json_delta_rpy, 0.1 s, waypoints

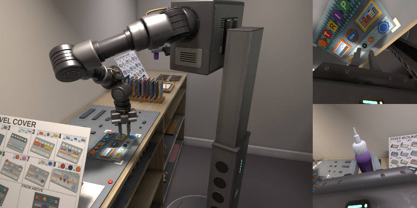R 556 -279 1215, 81 57 -14, 57 -82 0, 32. L 281 316 934, 0 0 -100, -64 -77 0, 24. Base. Camera -383 982 1467, 54 -75 -38, -81 -59 0

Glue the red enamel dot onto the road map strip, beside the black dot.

{"right": {"position": {"x": 0.2, "y": 0.0, "z": 0.6}, "grip": 0.00}, "left": {"position": {"x": -0.2, "y": 0.0, "z": 0.2}, "rotation": {"roll": -0.2, "pitch": 0.2, "yaw": 0.2}}, "base": {"forward": 0.0, "left": 0.0, "turn_left": 0.4}}
